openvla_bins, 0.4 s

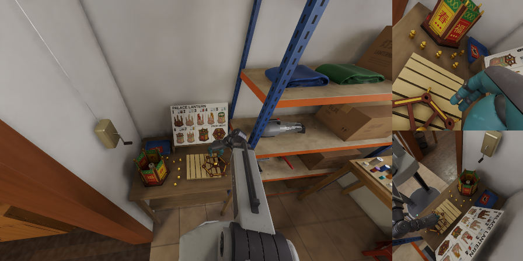R 128 166 890, -1 71 70, -98 -15 14, 36, tips 15 22 122, 24 73 123, 6 73 123, -9 31 78, -18 32 70. Base. Camera 880, 0 -72 -70

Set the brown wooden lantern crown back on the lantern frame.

137 164 155 126 113 114 98 128 128 128 128 128 128 128 128 128 128 128 128 128 128 128 128 128 128
